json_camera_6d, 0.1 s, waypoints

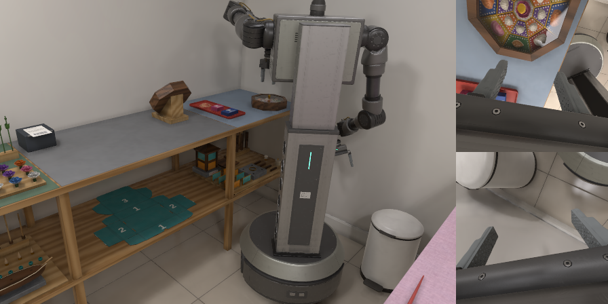R 636 86 2057, 28 96 9, -94 25 23, 110. L 232 -411 2116, -4 92 40, 72 30 -63, 70. Base. Camera 1423, 3 -91 -40
{"right": {"position": [0.636, 0.086, 2.057], "rotation": [-0.199, 0.149, -0.969, -0.941, 0.249, 0.231], "gripper": 0.110}, "left": {"position": [0.232, -0.411, 2.116], "rotation": [0.694, -0.259, 0.672, 0.719, 0.302, -0.626], "gripper": 0.070}, "base": [0.000, 0.000, 0.000]}

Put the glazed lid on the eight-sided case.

{"done": true}
